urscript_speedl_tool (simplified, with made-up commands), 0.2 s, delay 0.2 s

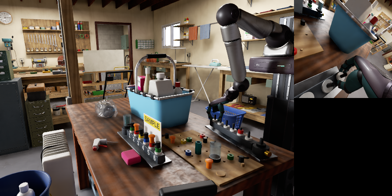R 377 377 1072, -3 100 2, -78 -3 62, 24, tips 14 25 124, 24 64 125, 6 65 126, -10 43 56, -22 42 51. Base. Camera 435, -1 22 97, 100 3 0

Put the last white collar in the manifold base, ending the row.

speedl(in_tool([0.007, 0.003, -0.067, 0.00, 0.00, 0.00]), a=5)
rq_move(151)
set_thumb([0.005, -0.005, 0.000])
set_index([-0.001, 0.018, 0.000])
set_middle([0.000, 0.020, 0.000])
set_ring([0.001, -0.011, 0.021])
set_little([-0.004, -0.001, 0.013])
set_base([0.000, 0.000, 0.00])
